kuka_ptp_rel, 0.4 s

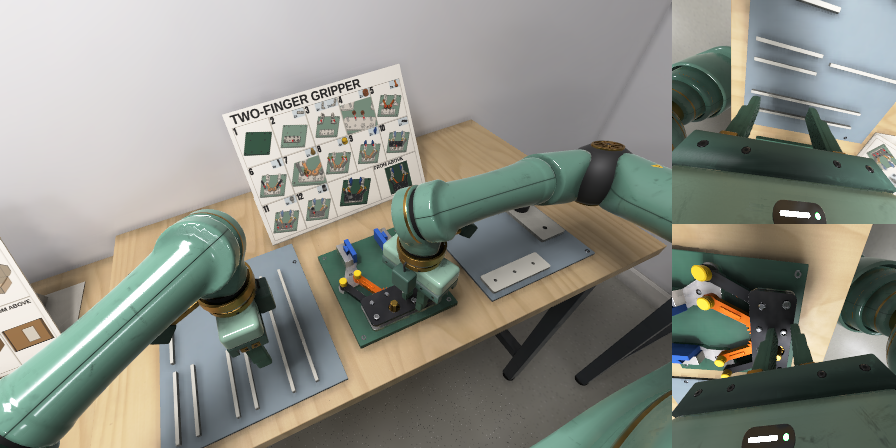R joints 85 17 -82 109 119 -122 -155, 402 -19 46, 0 -1 -100, -95 -31 0, 20. L joints 88 57 -74 122 130 -123 16, 421 247 100, 0 1 -100, 100 -1 0, 64. Torso joints 284. Base. Camera 161 178 556, 67 -20 -72, -39 -92 -10

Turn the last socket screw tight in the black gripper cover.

R: PTP_REL {A1 -0.19, A2 -0.01, A3 0.12, A4 -0.20, A5 0.00, A6 -0.10, A7 -1.00}
R: GRIP(0.0)
